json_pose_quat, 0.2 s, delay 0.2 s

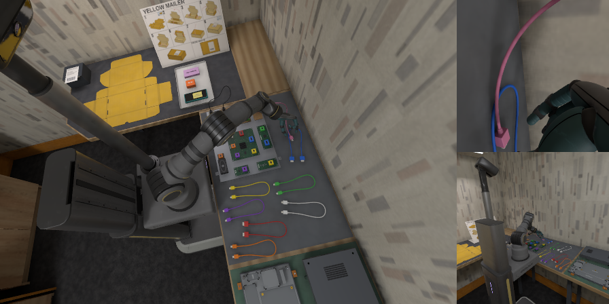R 584 167 38, 7 -64 -76, 100 7 3, 23, tips 13 15 104, 13 64 106, 6 37 62. Base. Camera 307 -238 903, -2 41 -91, 97 -22 -12
{"arm": {"position": [0.584, 0.167, 0.038], "rotation": [0.261, 0.642, 0.685, -0.225], "gripper": 0.023, "thumb": [0.013, 0.015, 0.104], "index": [0.013, 0.064, 0.106], "middle": [0.006, 0.037, 0.062]}, "base": [0.000, 0.000, 0.000]}

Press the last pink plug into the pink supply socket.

{"arm": {"position": [0.586, 0.162, 0.012], "rotation": [0.255, 0.643, 0.687, -0.224], "gripper": 0.013, "thumb": [0.013, 0.022, 0.104], "index": [0.013, 0.057, 0.105], "middle": [0.005, 0.037, 0.061]}}
